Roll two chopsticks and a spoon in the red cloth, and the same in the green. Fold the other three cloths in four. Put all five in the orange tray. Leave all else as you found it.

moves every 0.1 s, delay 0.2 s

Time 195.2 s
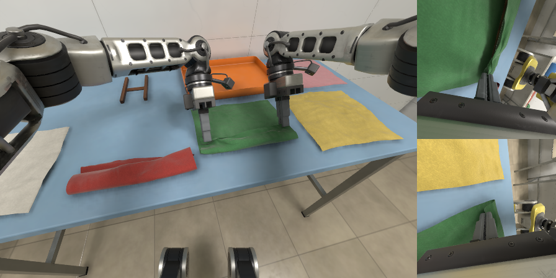C549 R550578333515577438516436425002e571518303 L495578318514576437516435425002e433524306 E500549

hold
hold
hold
hold
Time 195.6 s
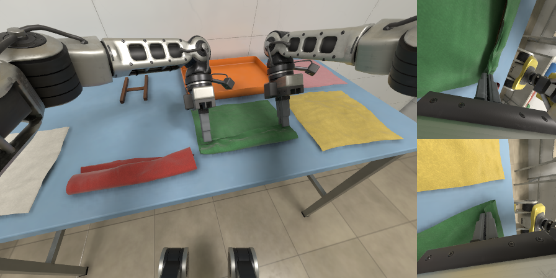C549 R550578333514577438516436425002e571518303 L495578318513576437516435425002e433524306 E500549

R500500499500500500505 L500500499500500500510
R500500498500500500511 L501499497
R501499497 L501498497
R501498497500500500507 L500498498500500500508
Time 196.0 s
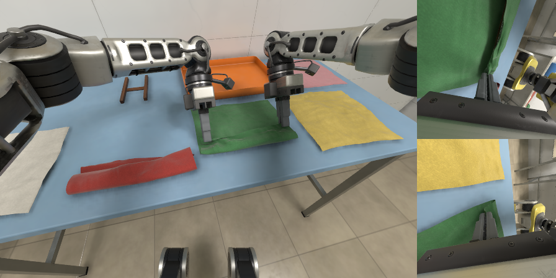C549 R550578332514577438516436425013e571517303 L495578318513576437516435425012e433524306 E500549

R500497498 L500498498
R499497499501500500500 L500497499501500500500
R500495501504501501500 L500495501503500501500
R500494504506501501500 L499493504505500502500
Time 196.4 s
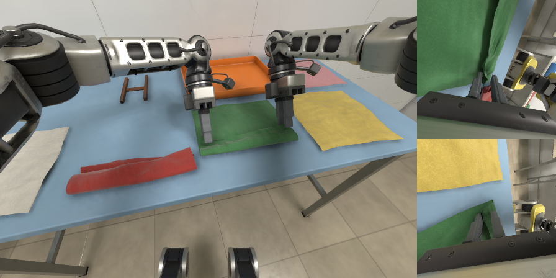C549 R550577331514577438516436425020e573516302 L495577317513576437516436425020e432523306 E500549

R499492506507500501500 L499492506506500502500
R498491507507499501500 L498491508506500501500
R499491507505500501500 L498492507505500501500
R499494506504500501500 L499494506504500501500
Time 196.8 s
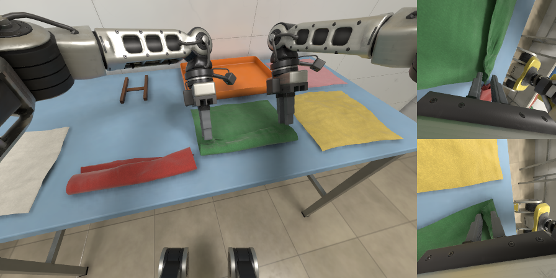C549 R550575333513582444517442420020e575514301 L495574318512580442517441421020e432520306 E500549

R499497504502500501500
L500499501
hold
hold
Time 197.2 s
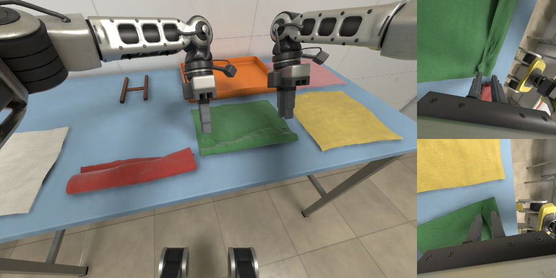C549 R550572335512585449518448417020e576511300 L494572321511584447518446418020e432517306 E500549

hold
R498500509503500500500 L498500510503500500500
R496500519506500501500 L495500521506500501500
R494499527509500502500e485498504 L493499530510500502500
R493499532511500503503 L492499535513500503503e509490499
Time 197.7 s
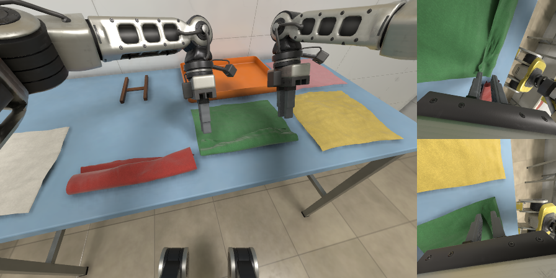C549 R549572338511587452518450415020e574512301 L493572324511585449518448417020e433517306 E500549

R493499533512500503500 L492499536514500503500e510489499
R493500531513500503500 L493500533514500503500
R494500528513500502500 L494500529513500503500
R494500525513500502500 L494500527513500503500
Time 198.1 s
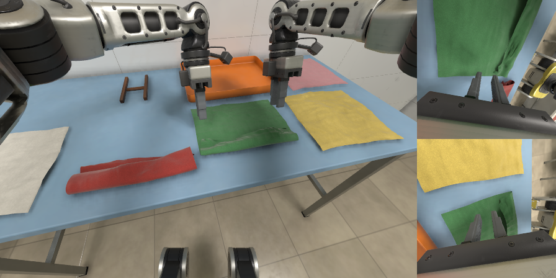C549 R546571349508593464519463409023e568511303 L490571336508593463520462410023e436514305 E500549

R495502522512500503500 L495502523513500503500
R496505519512500503500 L495505520513500503500
R497511516511500502500 L496511517512500503500
R497516514511500502500 L497516514511500502500
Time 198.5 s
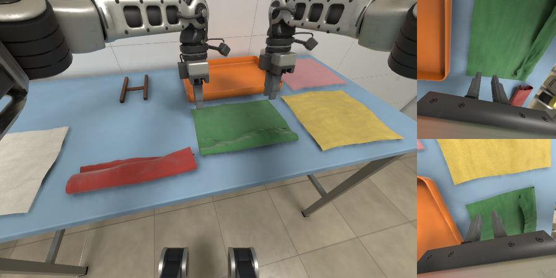C549 R544571360504598481520481404023e566511303 L488571348503598481521481404023e437511305 E500549

R498516510509500502500 L498516510508500502500
R499512505506500502500 L498512506506500501500
R499506502 L500506503
R500502501
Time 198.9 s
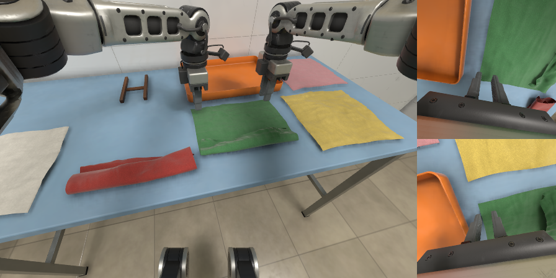C549 R543577367501600498521498402023e571512302 L487577354500600498521498402023e436512305 E500549

L500500500
hold
hold
R500502499 L500502499
R500504498 L500504499
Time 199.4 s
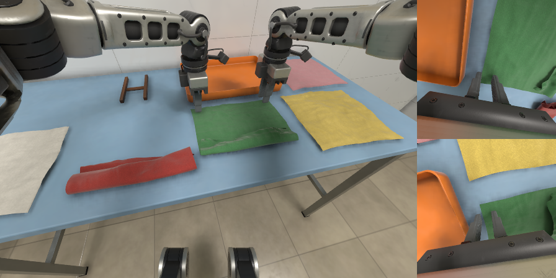C549 R543578367501600499521499402023e571513302 L486579355500600500521500402023e436512305 E500549

R501506497 L500506498
R501507497 L500507498
R501506497 L500506498
R501504498 L501504499
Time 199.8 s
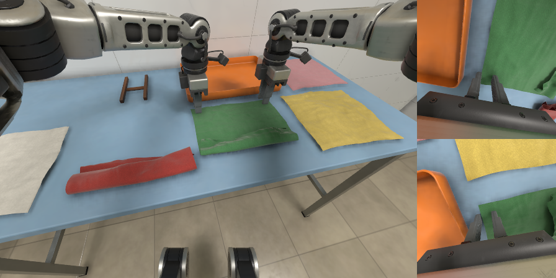C549 R543580366501600499521499402023e572513302 L487580354500600500521500402023e435512305 E500549

L501502499
hold
hold
R500501500
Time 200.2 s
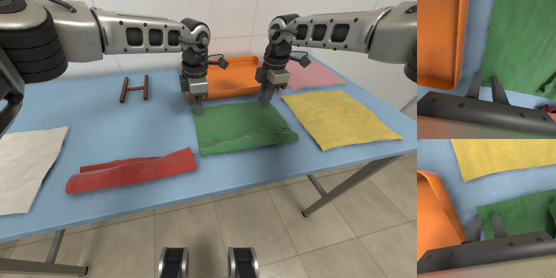C549 R543582365501600499521499402023e573514302 L487582354500600500521500402023e435513305 E500549

L500501500
R500502500 L500502500
R500503500 L500503500
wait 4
R500503499500500500495 L500503499500500500495
R501503498 L500503498
R501503497499500500495 L500503498499500501495
R501503497 L501503497
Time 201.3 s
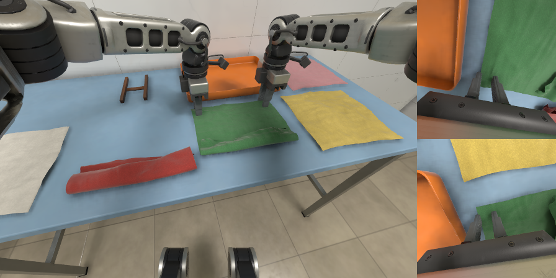C549 R543582365500600500521500402020e573514302 L487582354500600500521500402018e435513305 E500549

R501504497500500499495 L501503497500500500496
R501504497 L501503497
R501503496499500500497 L500503497499500500497
R501503496 L500504496
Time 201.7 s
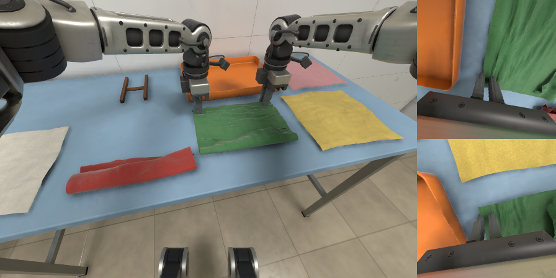C549 R543582364501600500521500402011e575513301 L487582353500600501522501402010e434513305 E500549

R501503497499500500497 L500503497499500500497
hold
L500504499
R501504499 L499504499500500501500
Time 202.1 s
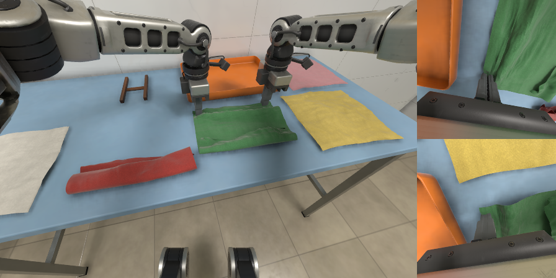C549 R543582363500600500521500402000e576513301 L487582352500600500522500402001e434513305 E500549

hold
L499503499
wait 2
R500503499 L500504499
hold
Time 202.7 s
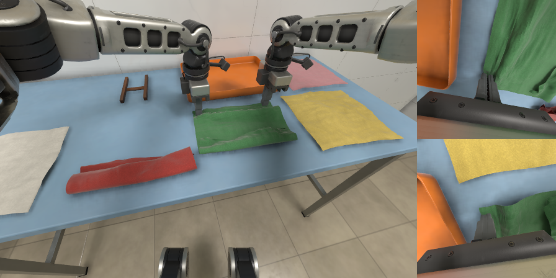C549 R543582363500600500521500402000e576513301 L487582352500600500522500402001e434512305 E500549

hold
R501504499
L499503499
hold
hold
L499504500
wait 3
L499503500
hold
L499504500
hold
hold
R500505500
hold
hold
R500504499
hold
hold
R501504500 L499503500
hold
hold
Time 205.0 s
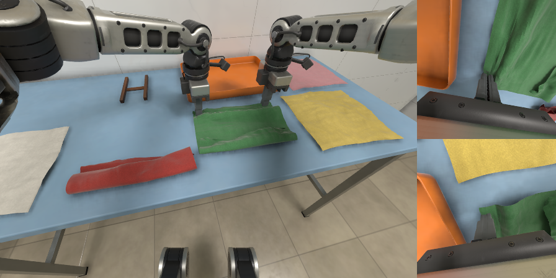C549 R543582363500600500521499402000e576513301 L487582352500600500522500402001e434512305 E500549

L499504500
hold
hold
hold
hold
hold
hold
hold
hold
hold
L499503500
hold
L499504500
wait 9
L499503500
hold
hold
R500503500
R500501499
R500499499
R501497499500500500508
R500496499
R500496499500500500511
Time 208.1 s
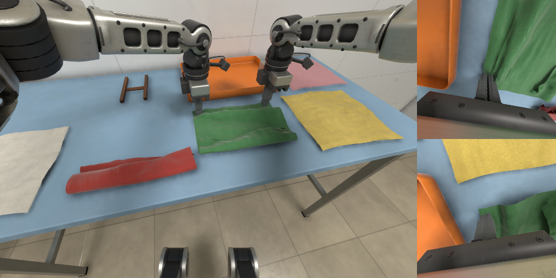C549 R544581362500600499521499402004e576512300 L487582351500600500522500402001e434512305 E500549

R500497498
R500498497500499500508
R501499496
R501500497500500500504
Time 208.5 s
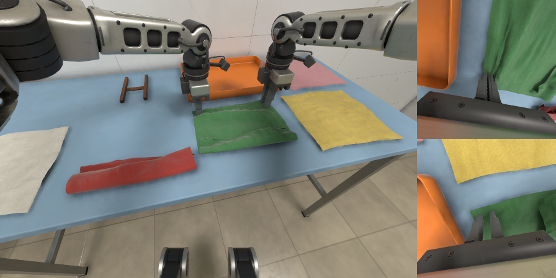C549 R544580362501600499521499402023e577511300 L487582351500600500522500402001e434512305 E500549

R501500497
R500500498
R500500499
hold
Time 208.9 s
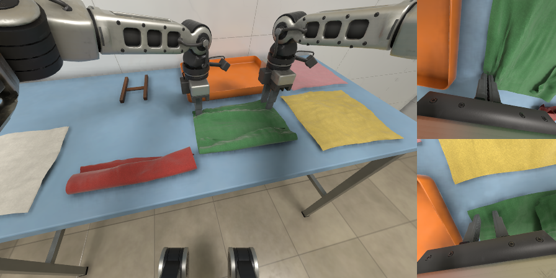C549 R544579360501600499521499402027e579510299 L487582351500600500522500402001e434512305 E500549

hold
R500501503
R499501506
R498501508501500500500
R497501508
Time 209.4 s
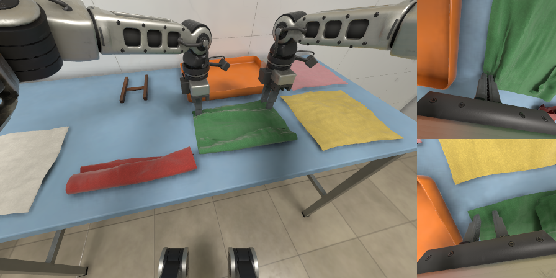C549 R544580361501600499521499402027e578511299 L487582351500600500522500402001e434512305 E500549

R499503506
R499505504
R500506502
R500506501
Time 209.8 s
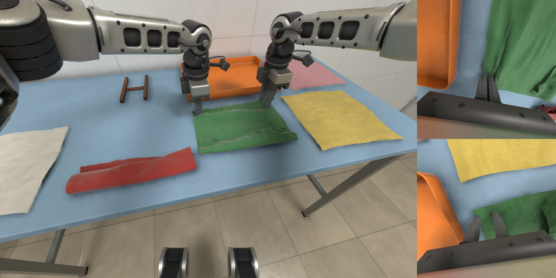C549 R543580364500600500521500402027e576512301 L487582351500600500522500402001e434512305 E500549

hold
R500502500
hold
hold
hold
hold
R500503500
hold
R500504500
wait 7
R500505500
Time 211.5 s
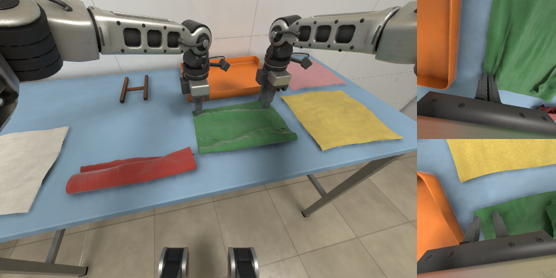C549 R543582364501600501521500402027e575513301 L487582352500600500522500402001e434512305 E500549

hold
R500504500
hold
hold
hold
R500504500499500500500
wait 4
R500504500499500500495
hold
hold
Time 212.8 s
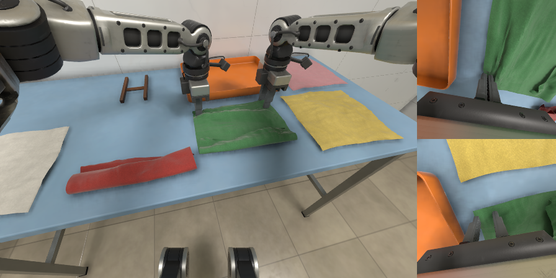C549 R543582364500600500521500402027e575513301 L487582352500600500522500402001e434512305 E500549

hold
R500504499500499500496
hold
hold
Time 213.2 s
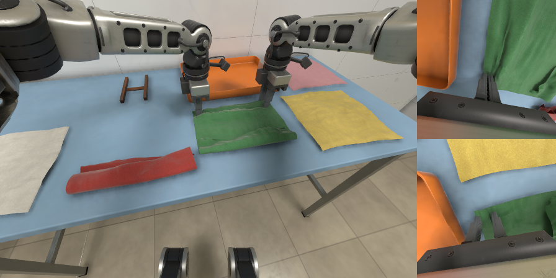C549 R543582364500600500521500402018e575513301 L487582352500600500522500402001e434512305 E500549

hold
R501504499499500500495
R501505499
hold
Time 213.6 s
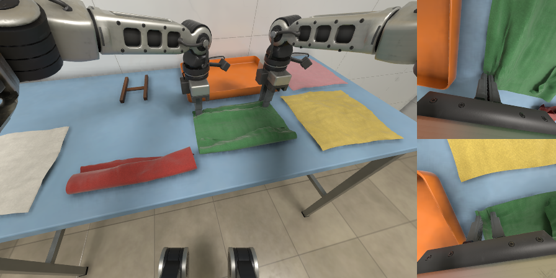C549 R543582364500600500522500402014e575513301 L487582352500600500522500402001e434512305 E500549

hold
R501505500499500500496
hold
hold
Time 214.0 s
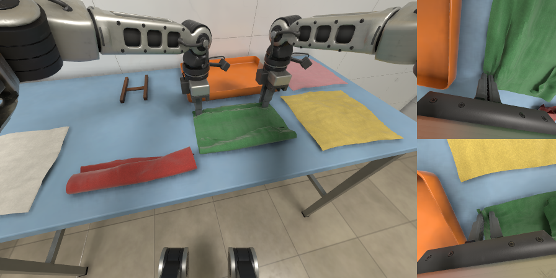C549 R543582364500600500522500402009e575513301 L487582352500600500522500402001e434512305 E500549

hold
R501505499500500499497
hold
R501505499499500500504
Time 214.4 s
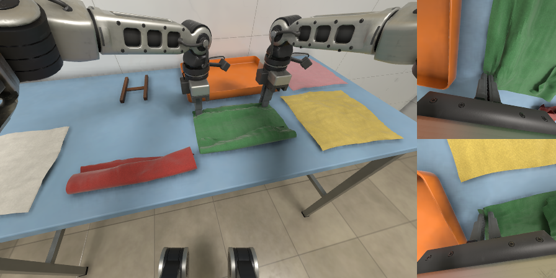C549 R543582364500600500522500402004e575513301 L487582352500600500522500402001e434512305 E500549

hold
R500505500499500500497
hold
R501506499
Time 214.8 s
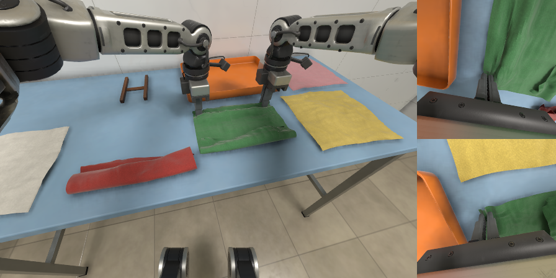C549 R543582364500600500522500402005e575513301 L487582352500600500522500402001e434512305 E500549

hold
hold
R501505499499500500504
hold
hold
R500506500
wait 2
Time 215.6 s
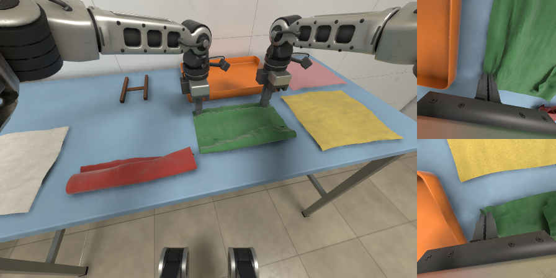C549 R543582364500600500522500402002e575513301 L487582352500600500522500402001e434512305 E500549

R501500499 L500498500
R501494499 L500493499
R501486498 L500485498
R500479497501500500500 L500479497
